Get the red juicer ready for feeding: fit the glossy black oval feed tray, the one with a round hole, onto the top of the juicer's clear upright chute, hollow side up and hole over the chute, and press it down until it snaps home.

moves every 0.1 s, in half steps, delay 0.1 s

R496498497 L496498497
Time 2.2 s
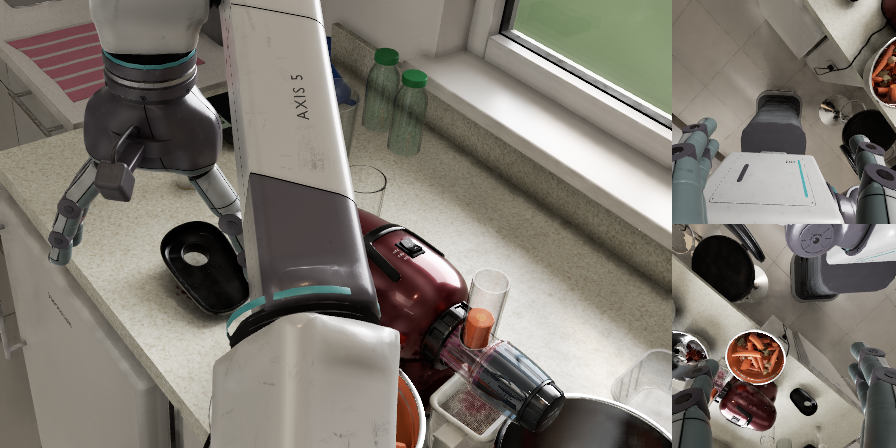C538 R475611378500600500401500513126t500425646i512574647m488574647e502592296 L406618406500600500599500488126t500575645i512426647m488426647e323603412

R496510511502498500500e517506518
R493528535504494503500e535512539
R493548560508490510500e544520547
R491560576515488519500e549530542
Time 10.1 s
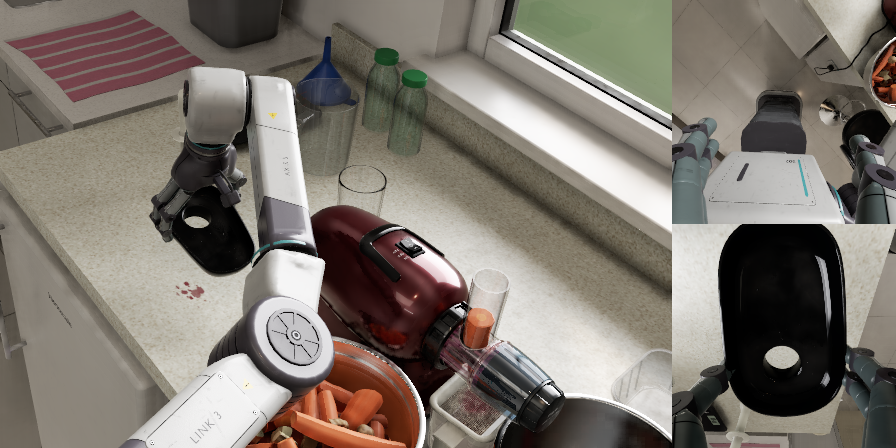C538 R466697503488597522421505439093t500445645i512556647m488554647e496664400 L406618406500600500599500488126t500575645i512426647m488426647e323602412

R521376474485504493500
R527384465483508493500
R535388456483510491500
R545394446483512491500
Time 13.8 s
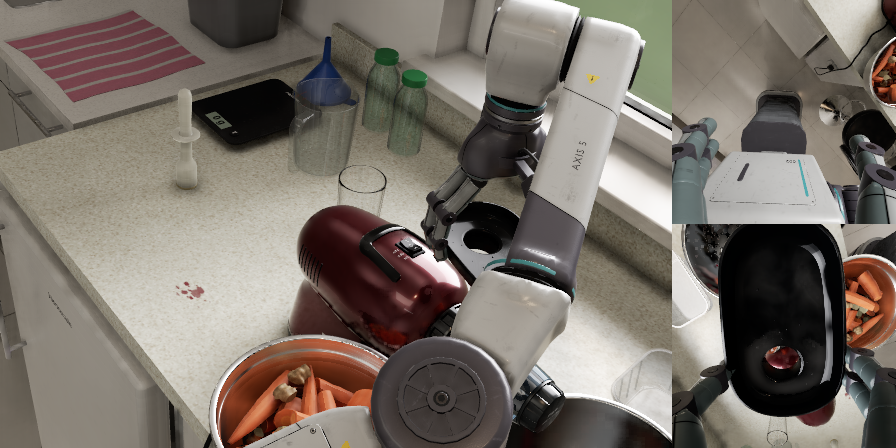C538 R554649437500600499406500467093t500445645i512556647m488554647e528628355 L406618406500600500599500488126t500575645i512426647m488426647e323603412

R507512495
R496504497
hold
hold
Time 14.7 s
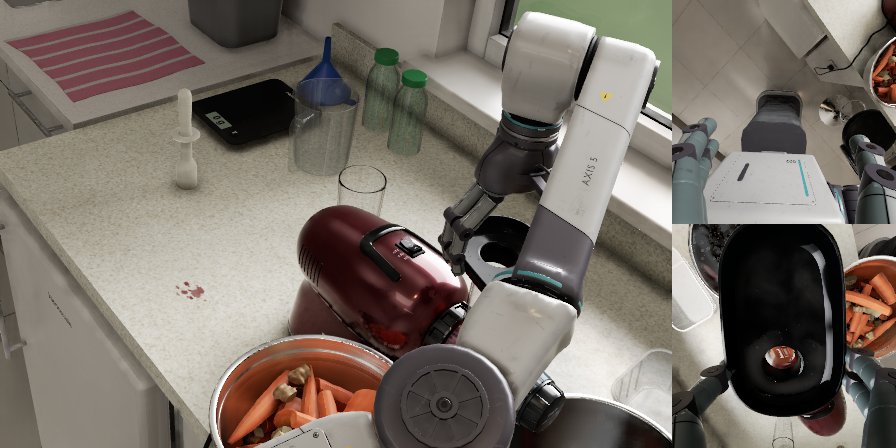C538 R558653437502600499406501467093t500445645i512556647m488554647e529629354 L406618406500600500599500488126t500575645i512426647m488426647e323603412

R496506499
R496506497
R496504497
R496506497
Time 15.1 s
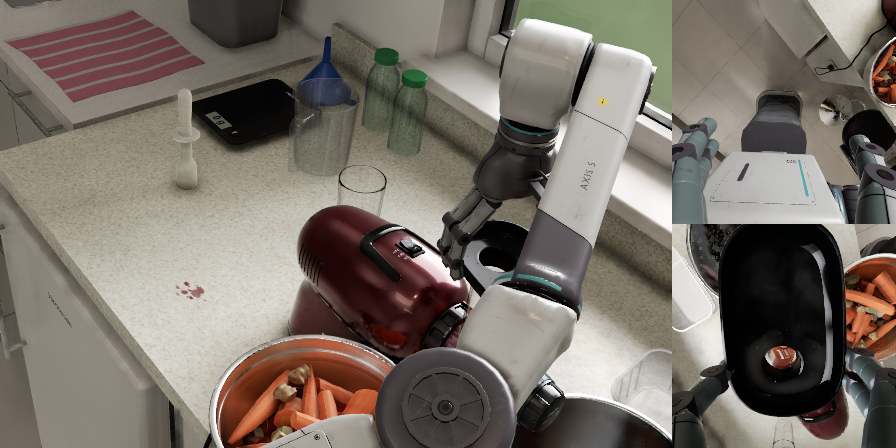C538 R558655437502600499406501467093t500445645i512556647m488554647e529630354 L406618406500600500599500488126t500575645i512426647m488426647e323603412

R496506497
R498508498
R498508498
R496508497
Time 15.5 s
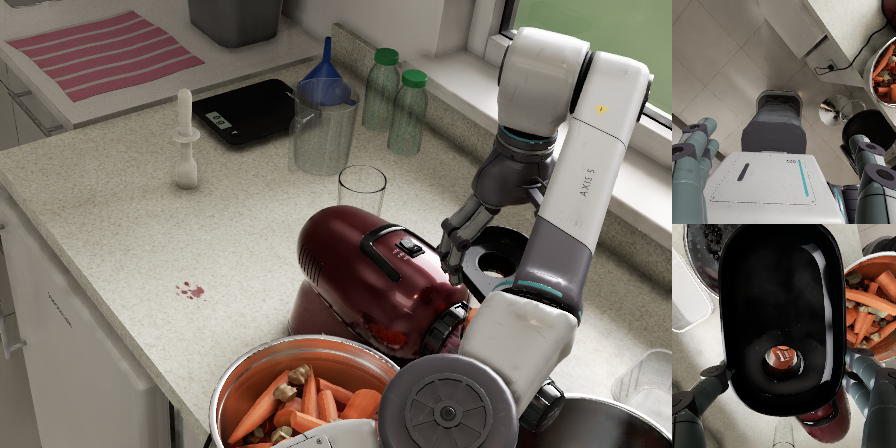C538 R558657437502600499406501467093t500445645i512556647m488555647e530631353 L406618406500600500599500488126t500575645i512426647m488426647e323603412

R496506497
R496508497
R496510497
hold
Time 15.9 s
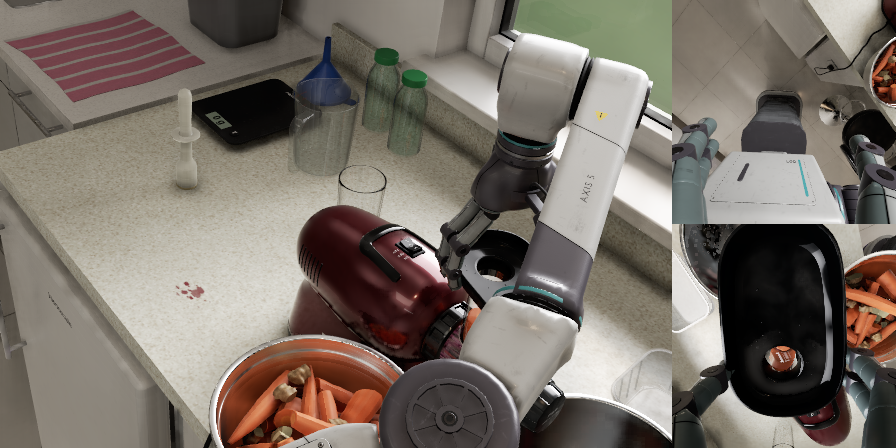C538 R558658437501600499406501467093t500445645i512555647m488554647e530632353 L406618405500600500599500488126t500575645i512426647m488426647e323603412

R498510500500500498500
Rt500528499i500477499m500477499
hold
R498508498
R498502498
R496496497
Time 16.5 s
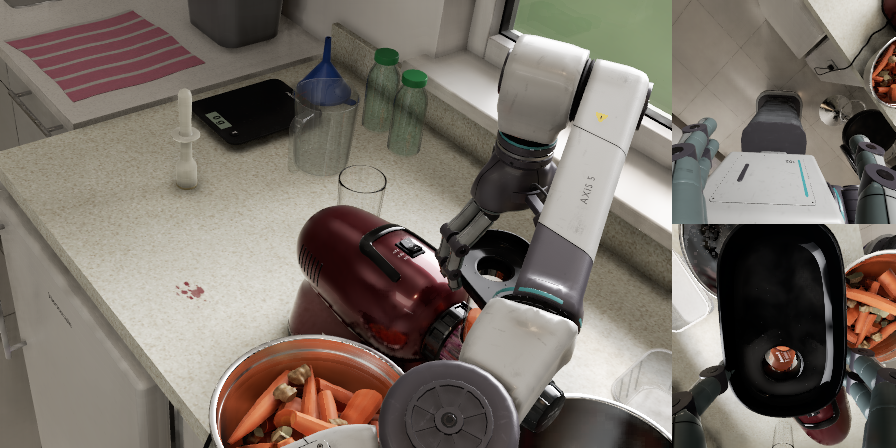C538 R558658437501600500406501467092t500445645i512555646m488554646e530632353 L406618405500600500599500488126t500575645i512426647m488426647e323603412

R496492499
hold
R496492497
hold
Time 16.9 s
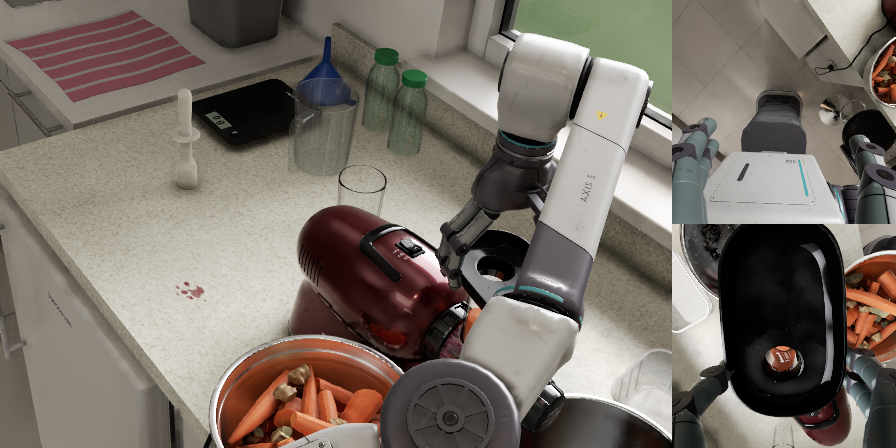C538 R558658437501600499406501467093t500445645i512555646m488554646e530632353 L406618406500600500599500488126t500575645i512426647m488426647e323603412

hold
R496494499t500514501i500488501m500488501
R496496499t500501500i500500501m500500501
Rt500499500i500501500m500501500
Rt500498500i500501500m500501500
Rt500498500i500501500m500501500
R496494497t500498500i500502500m500502500
R497482495t500492500i500508500m500508500
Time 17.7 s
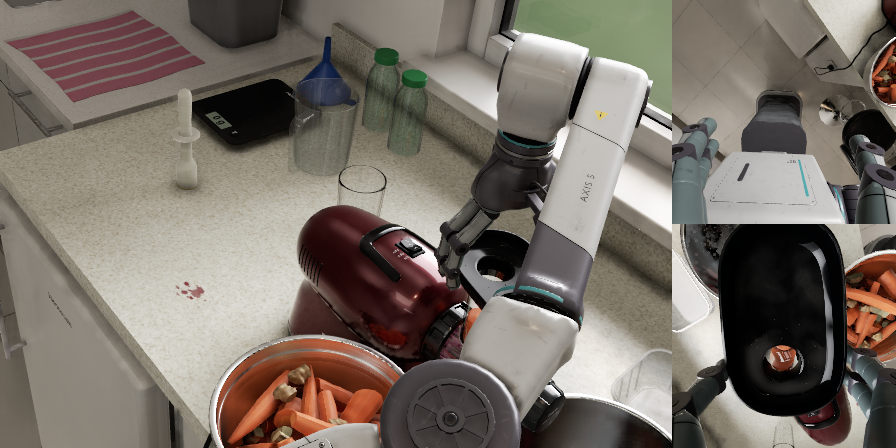C538 R558658437502600499406501467098t500442645i512558646m488557647e530632353 L406618406500600500599500488126t500575645i512426647m488426647e323603412

R495464495t500489501i500512500m500513500
R494446491504500499500t500488501i500513500
R493436484511500496500m500509500
R491426472520500494500i500505500m500505500
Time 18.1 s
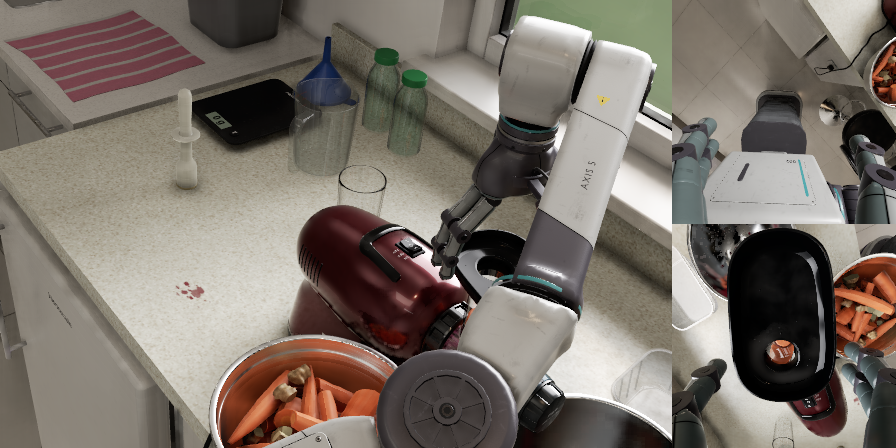C538 R557652437502600500406502467121t500431646i512569646m488569647e530630353 L406618406500600500599500488126t500575645i512426647m488426647e323603412

R487424461526500491500t500496499
R484434456524500492500
R484448456520500494500
R489470473t500499500
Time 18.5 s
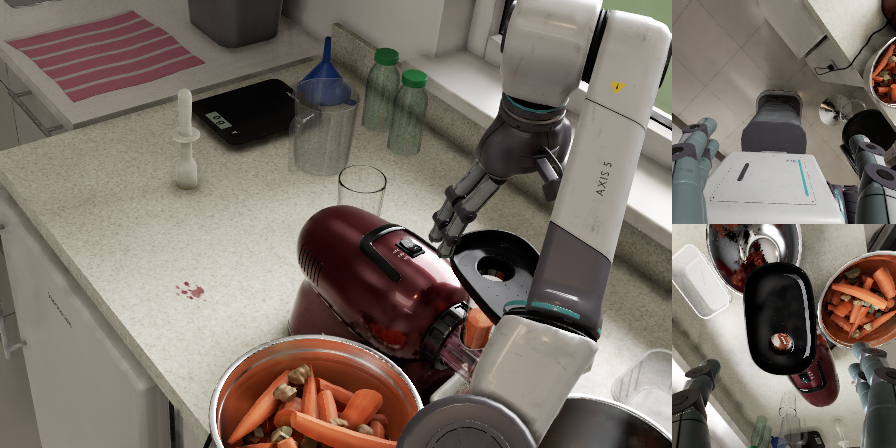C538 R556638430508598516406513468126t500426645i512575646m488574646e532631343 L406618405500600500599500488126t500575645i512426647m488426647e323603412

R494488491
R496496501500500500500
R496498499
hold
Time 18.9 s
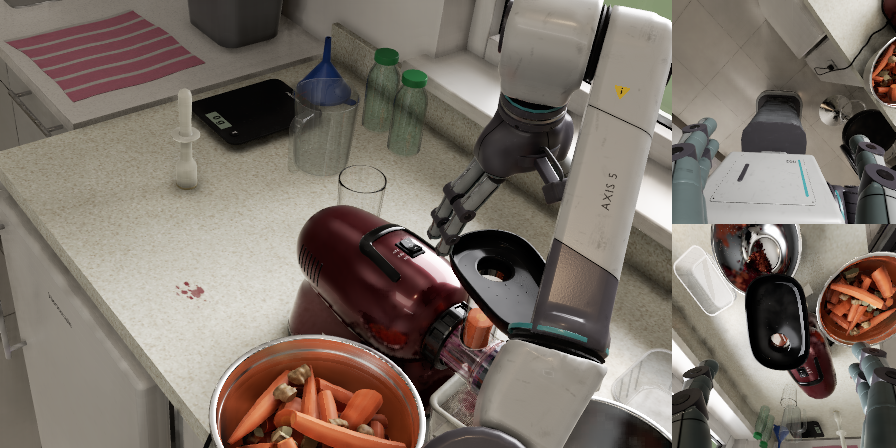C538 R555634427509597521406515469126t500425645i512575646m488574647e533632340 L406618406500600500599500488126t500575645i512426647m488426647e323603412

hold
hold
hold
hold
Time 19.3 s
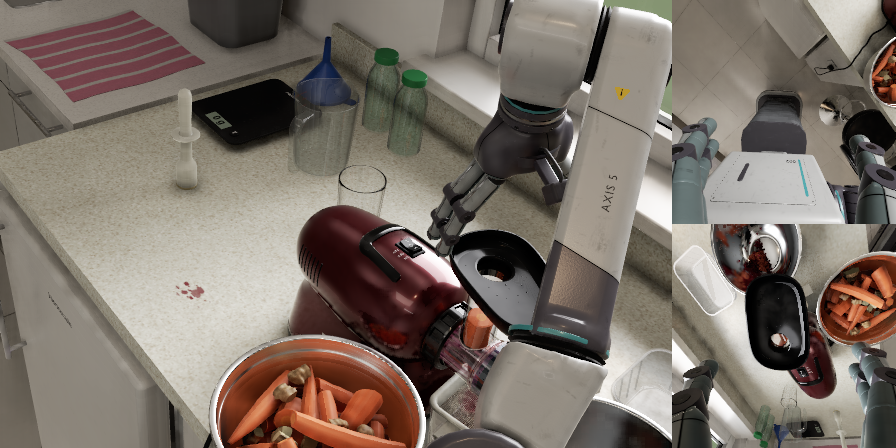C538 R554634427509597521406515469126t500425645i512575646m488574647e533632340 L406618405500600500599500488126t500575645i512426647m488426647e323603412

hold
hold
hold
hold
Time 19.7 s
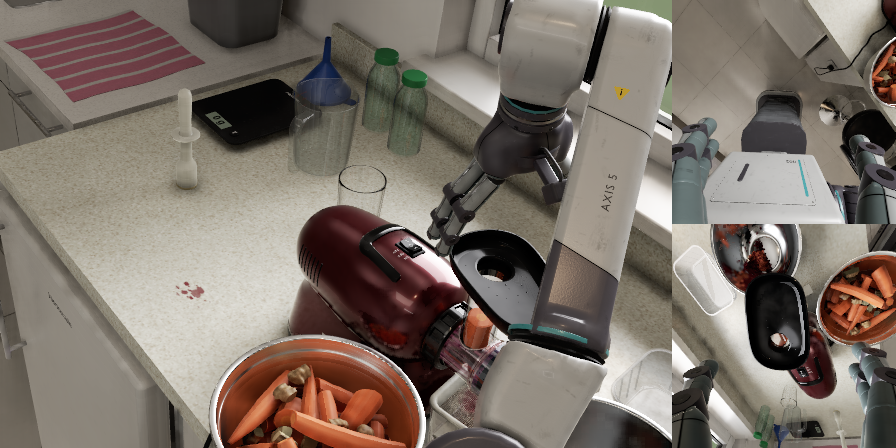C538 R554634427509597521406515469126t500425645i512575646m488574647e533632340 L406618406500600500599500488126t500575645i512426647m488426647e323603412

hold
hold
hold
hold
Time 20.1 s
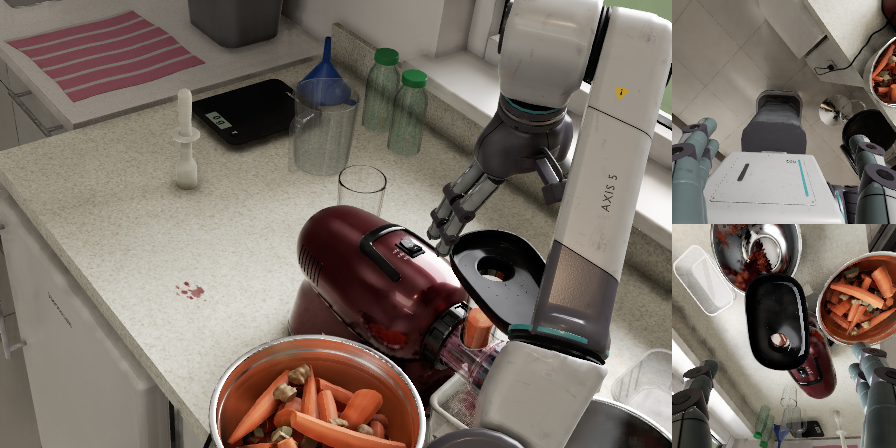C538 R554634427509597521406515469126t500425645i512575646m488574647e533632340 L406618406500600500599500488126t500575645i512426647m488426647e323603412

hold
hold
hold
hold
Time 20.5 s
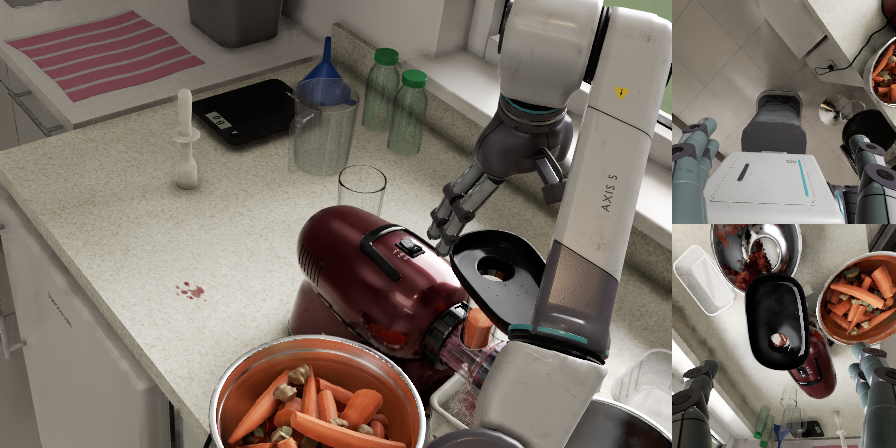C538 R554634427509597521406515469126t500425645i512575646m488574647e533632340 L406618406500600500599500488126t500575645i512426647m488426647e323603412

done
